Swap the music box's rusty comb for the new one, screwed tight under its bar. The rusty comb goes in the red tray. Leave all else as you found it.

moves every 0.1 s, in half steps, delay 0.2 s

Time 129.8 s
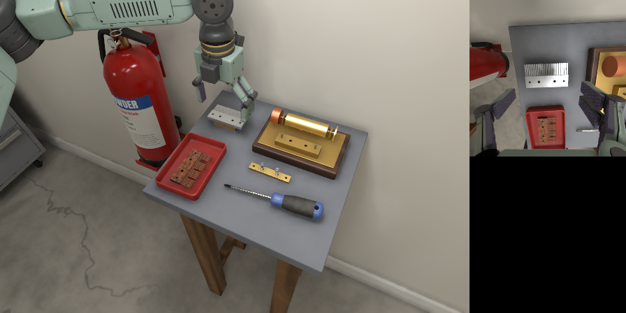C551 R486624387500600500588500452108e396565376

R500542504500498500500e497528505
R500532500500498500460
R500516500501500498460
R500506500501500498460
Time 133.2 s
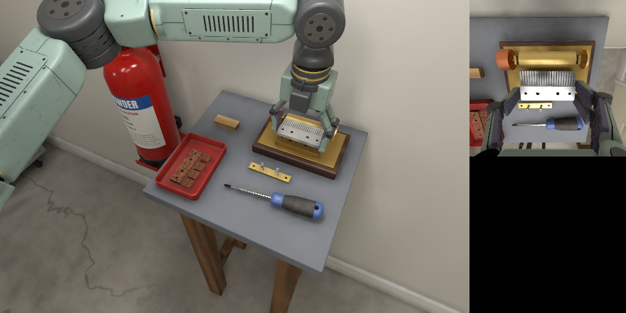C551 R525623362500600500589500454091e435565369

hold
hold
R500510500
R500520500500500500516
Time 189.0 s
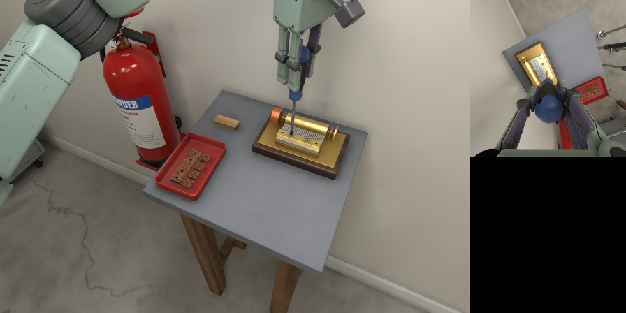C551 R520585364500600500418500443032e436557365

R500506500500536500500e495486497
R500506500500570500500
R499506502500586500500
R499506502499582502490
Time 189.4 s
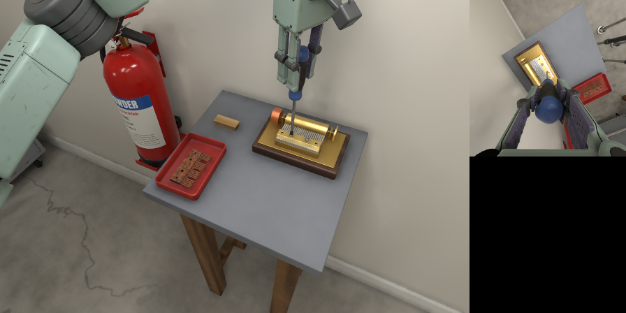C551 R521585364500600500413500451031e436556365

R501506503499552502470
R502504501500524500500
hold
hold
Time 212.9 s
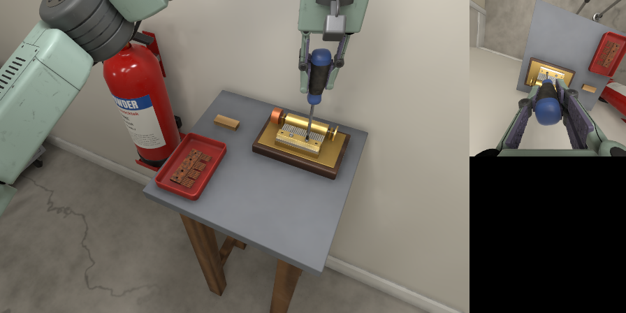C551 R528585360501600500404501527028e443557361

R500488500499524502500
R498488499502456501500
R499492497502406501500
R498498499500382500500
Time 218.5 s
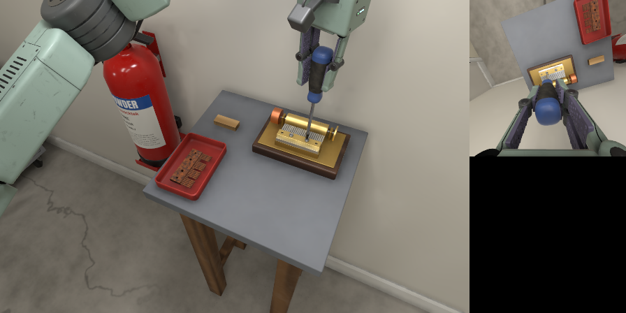C551 R528584360500600500422500562028e444555361

R499500497500376500500
R499498497500378500500
R501498498500378500500
R501500498500378500500
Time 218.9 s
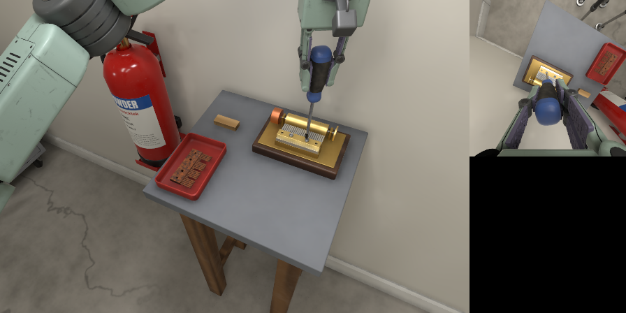C551 R528584360500600500402500479028e443553360

R501500498500376500500
R501498498502376501500
R501500498502378501500
R503500499501376498500
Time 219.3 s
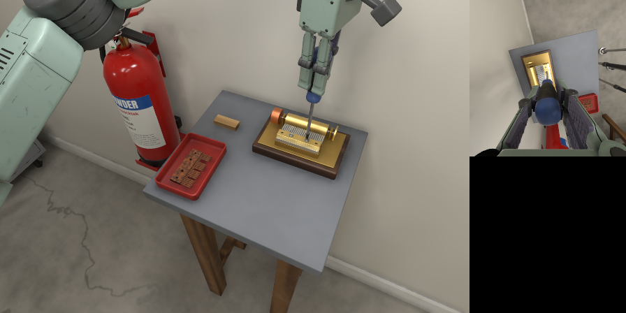C551 R528584359500600500454500411028e442549359

R502500501501374498500
R502498501500376500500
R502498501500378500500
R502500501500374500500e499488493
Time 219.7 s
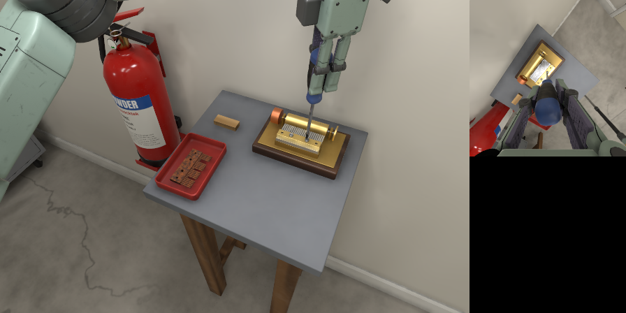C551 R528584359500600500530500405028e441546358

R501500503500376500500e502504501
R502500501500376500500
R502500501500378500500e502496496
R501498503500378500500e499496497
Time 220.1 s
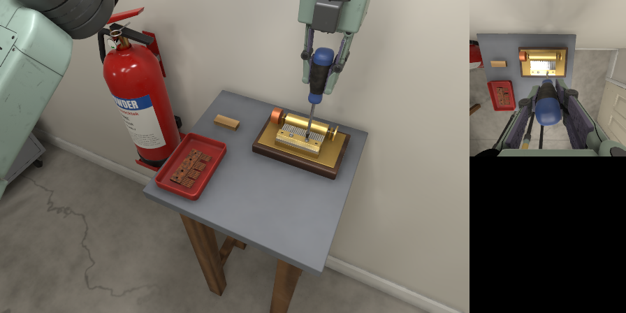C551 R529584360500600500594500465028e441544357

R501500503500378500500e503508504
R499502502500400500500
R500504500500426500500e499504502
R500508500500460500500
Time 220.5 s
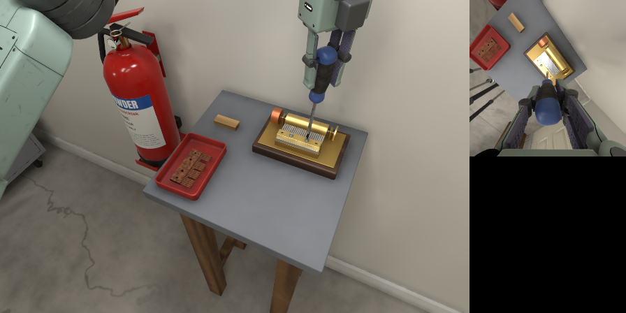C551 R529584360500600500584500555028e441545357

R500514500
hold
hold
R500506500500546500500
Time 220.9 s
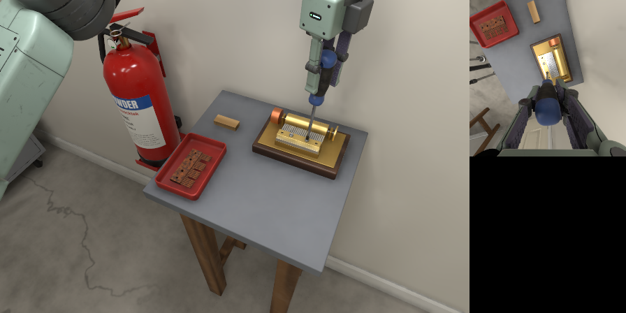C551 R529586360500600500573500569028e441545357

R500506500500592500500
R501506498500616500500
R501506498500616500500
R499506497500616500500
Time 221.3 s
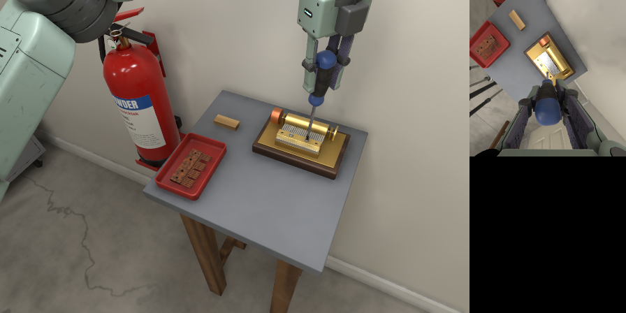C551 R529586360500600500594500534028e441547358

R498506499500618500500
R498506499499618502500
R500506500499616502500
R498506499497616501500
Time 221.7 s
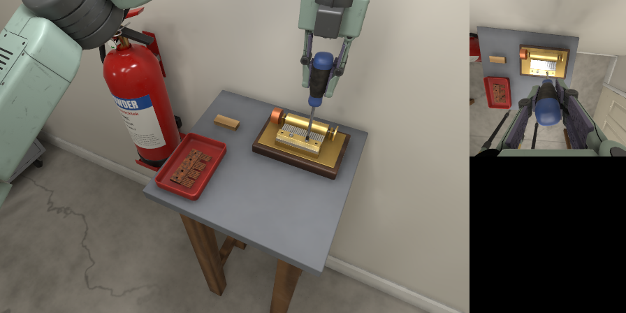C551 R529586359500600501589500453028e442550359

R498506499498616499500
R498506499498616499500
R498506499497618501500
R500506500497616501500
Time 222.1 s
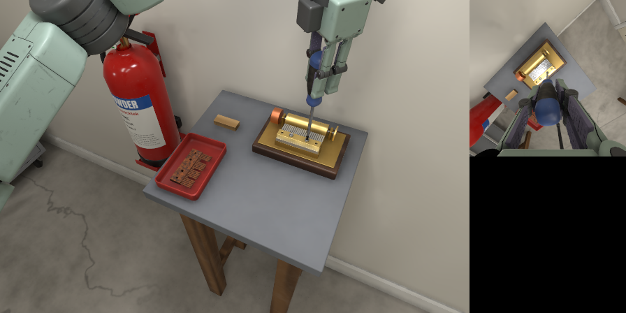C551 R528586359500600501525501403028e443553360

R498506499497616501500
R497506501497618501500
R497506501497610501500
R500506500499572502500
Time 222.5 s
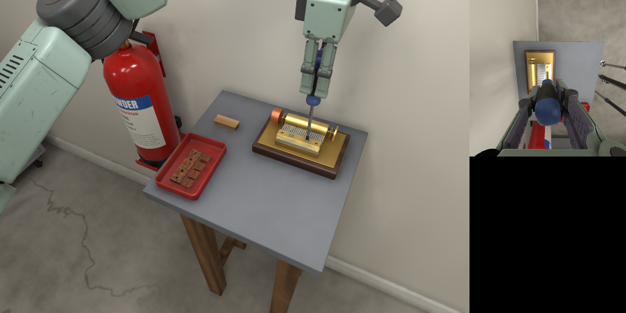C551 R528586359500600501447501415028e443555361

R500506500499532502500
hold
hold
R500506500499530502500
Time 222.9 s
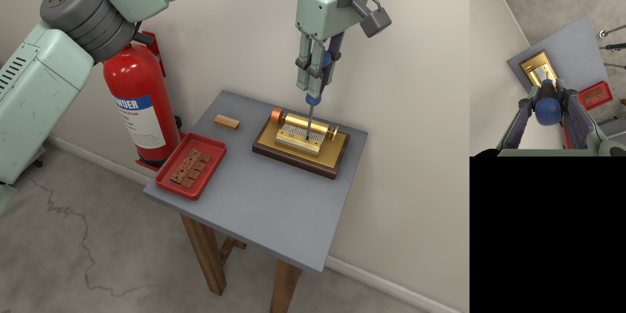C551 R528586360500600500418500443028e444556361

R500506500499554502500e496492498
R500506500500566500500
R499506502500562500500
R500506500499542502500
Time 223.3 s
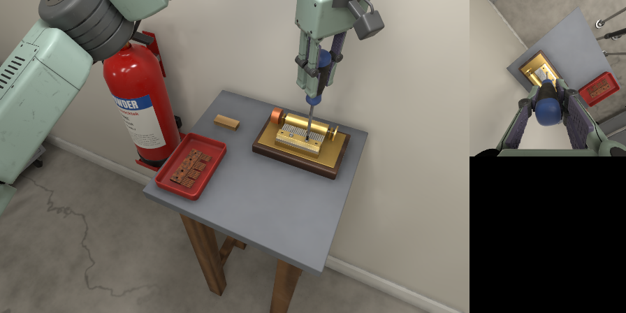C551 R528586360500600500407500462028e443556361

hold
hold
hold
R500506500497530501500
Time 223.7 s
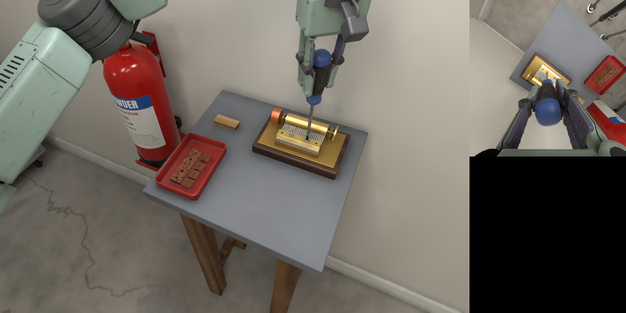C551 R528586360500600501402500482028e443556361

R500506500497556501500
R500506500499578502500
R500506500500594500500
R501506503500602500500e497496501
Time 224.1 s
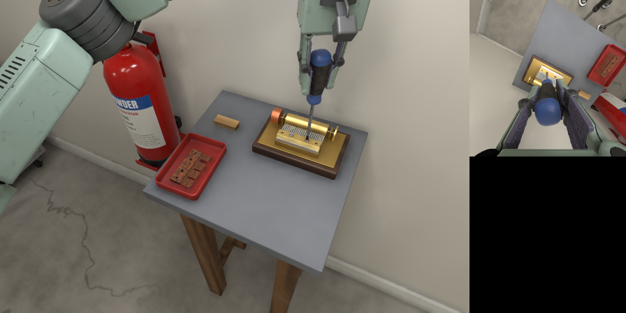C551 R528586360500600500400500505029e443556361

R501506503500604500500
R502506501499600502500
R502506501499592502500
R502506501500576500500
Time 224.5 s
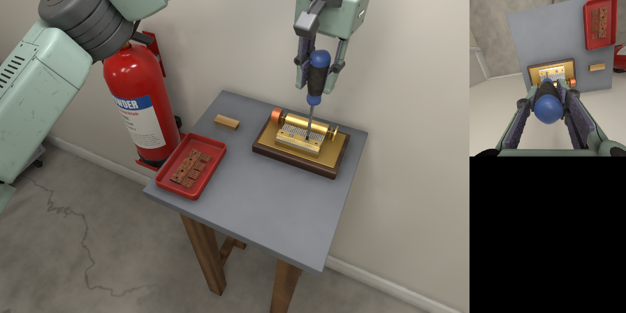C551 R528586360500600500426500567032e443556361

R500506500500560500500
R500504500500536500500
hold
R501504498500506500500
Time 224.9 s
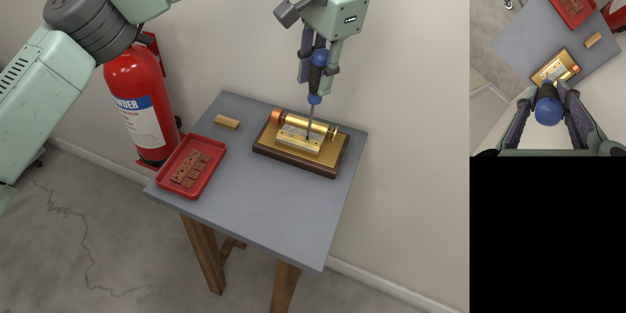C551 R528586360500600500466500594031e444557362

hold
R501504498500502500500
R500504500500492500500
R500504500500484500500
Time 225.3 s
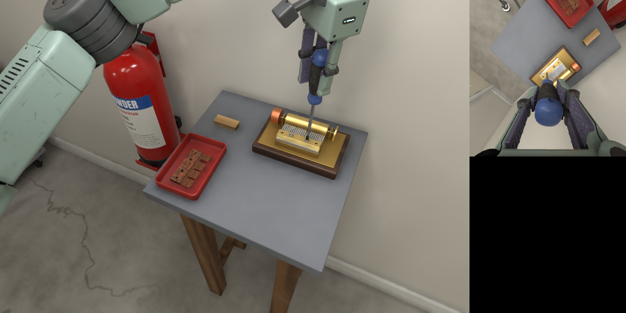C551 R528586360500600500467500594031e444557362

R500500500498486499500
R500496500
R500490500
R501484498500500500500
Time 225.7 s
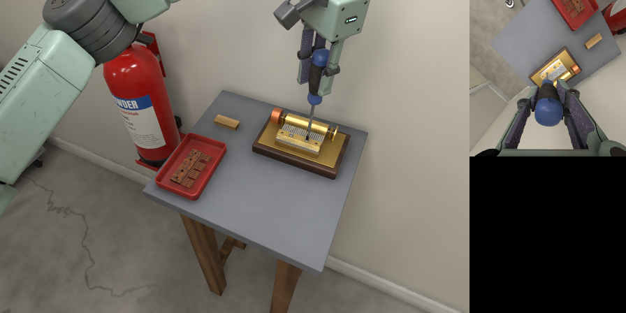C551 R528586360500600500459500591031e444557362

R501474498
R495468497500494500500
R477476492503472499500
R457492484504448495500e444480520
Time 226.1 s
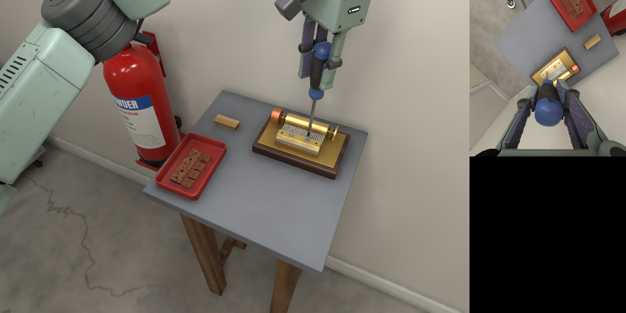C551 R528582360500600500459500591031e445556360

R437508470506420492500e418472528
R426516460508400493500e411468524
R425522453509392495500e426464511
R430528451509386495500
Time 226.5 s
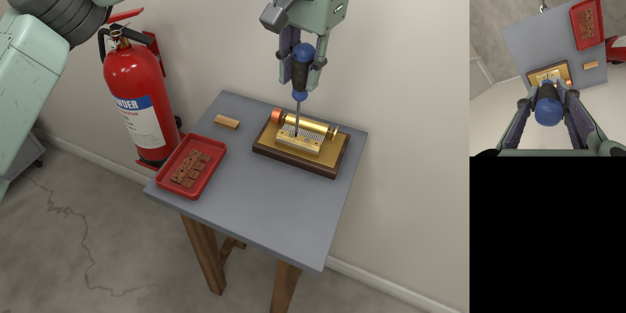C551 R518581355504600505424500564031e434551364

R440530454510388498500
R445528456511388501500e487476490
R452528462511386505500e506496496
R458530471510388507500e517512501
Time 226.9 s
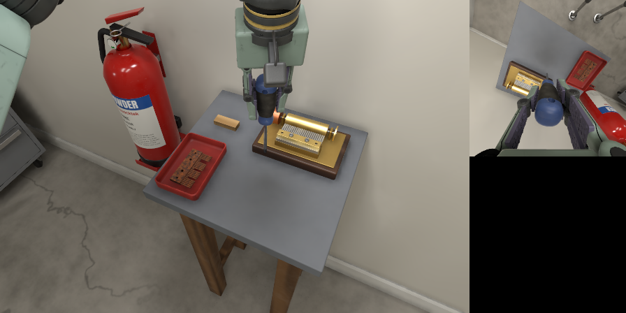C551 R504587346499599514401500489031e421543364

R463530480509392509500e516512503
R464530487507398508500e507502499
R474532494506426507500
R483540499503454504505
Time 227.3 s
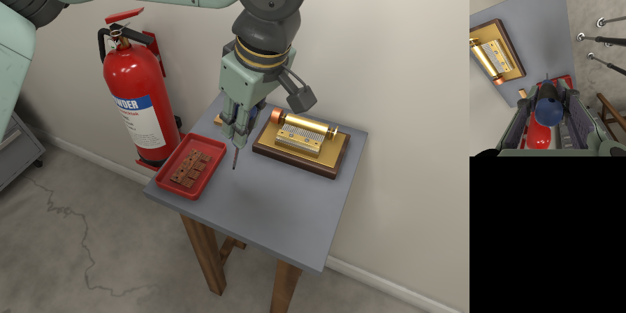C551 R495594340480597513445500417031e423543364

R494542499502480501500
R498536499500494500500
R500520500
hold
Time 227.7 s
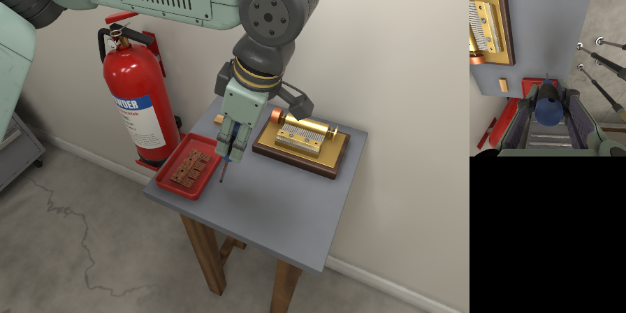C551 R493602340476597509464500407031e423545365

hold
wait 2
R512506499497500492500
R525510494495500487500
R537518487494500484500
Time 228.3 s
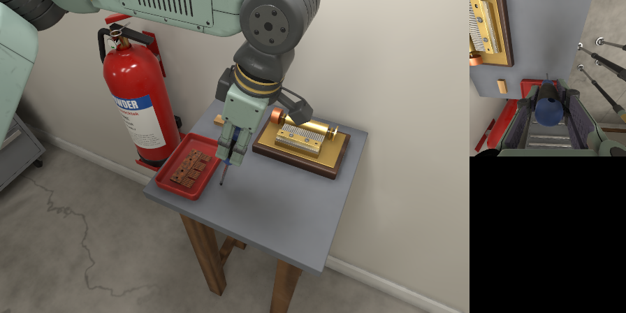C551 R493603339476597509464500407031e423546365

R547528480492500483500
R556542476491500482500
R560554475492500483500
R559560477493500486500
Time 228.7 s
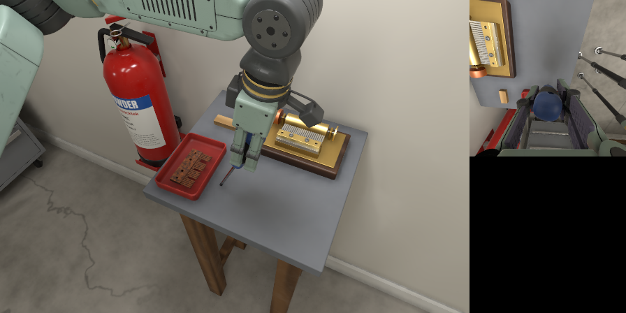C551 R500606337485599506464501407032e425548366

R552564478495500487500
R544570481496500489500
R535572486498500490500
R526568488
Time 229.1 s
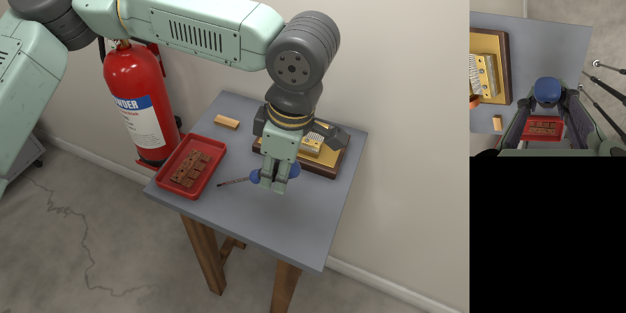C551 R512618332494600502464500407031e432556367

R517556492498500495500
R509540495
R504526497499500497519
R503512499
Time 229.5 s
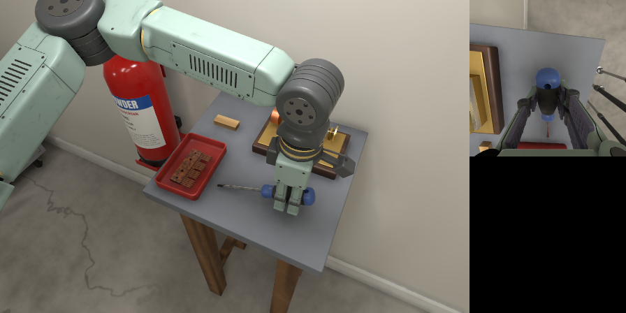C551 R518633330499600500464500407031e436564368

hold
hold
hold
hold
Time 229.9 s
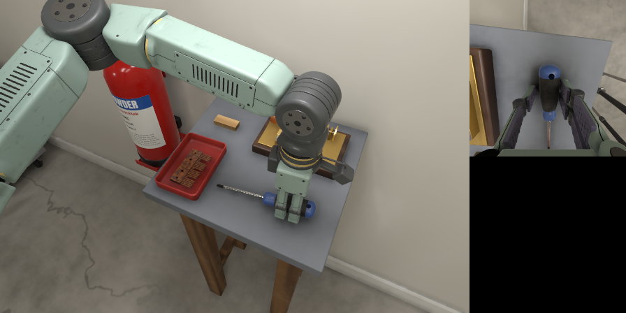C551 R518635330500600500464500407046e437565368

hold
hold
R500478500
R498450499500500500540
R486414496500500500540
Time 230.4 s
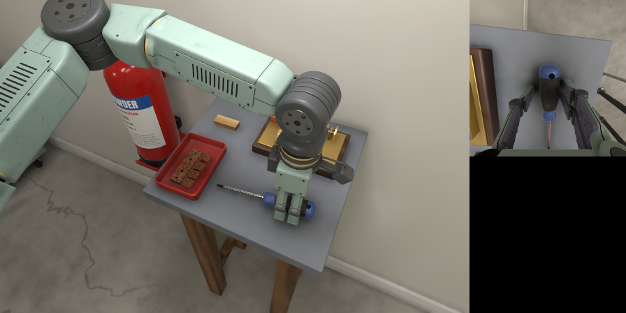C551 R518634330500600500464500407050e436564368

R468392489500500500540e470454497
R445388481500500500540e460470505
R428400475499500502540e451478510
R433424477499500502540e457478506
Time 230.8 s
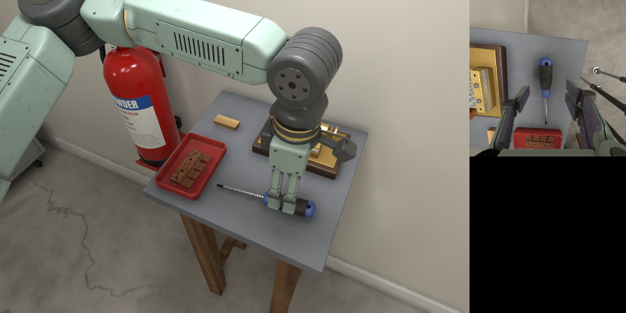C551 R514616328501600500464500407069e433557367

R453448482499500502538
R477476492
hold
hold
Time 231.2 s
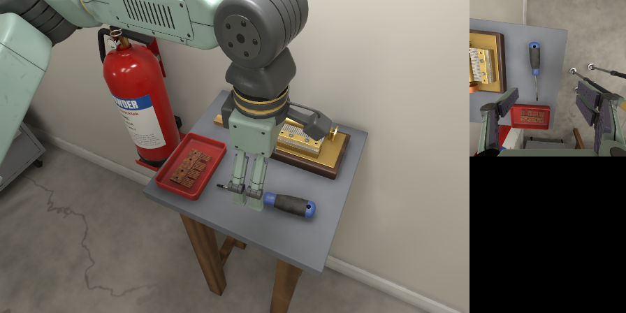C551 R502602324500600500464500407108e423552368

hold
hold
hold
hold
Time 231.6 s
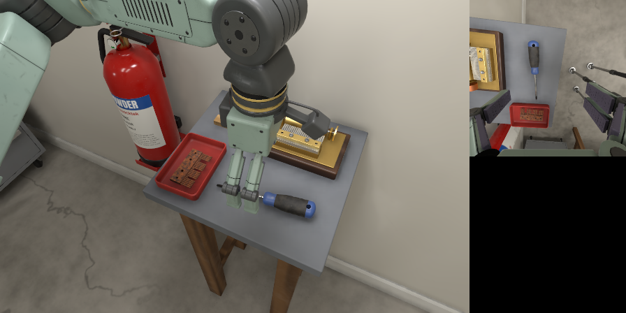C551 R502602324500600500464500407120e424552368

hold
hold
hold
hold
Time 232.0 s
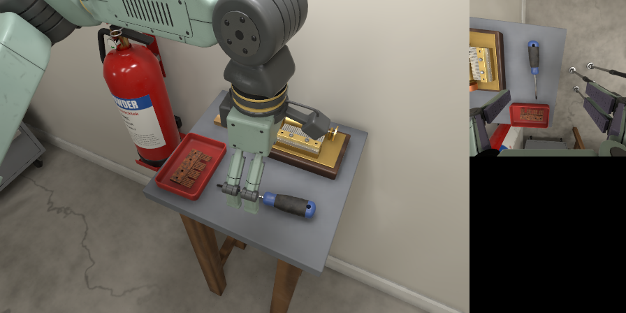C551 R502602324500600500464499407120e424552368

hold
hold
hold
hold
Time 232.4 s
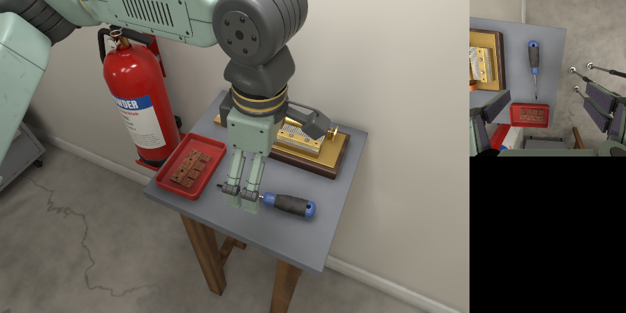C551 R502602324500600500464499407120e424552368

done
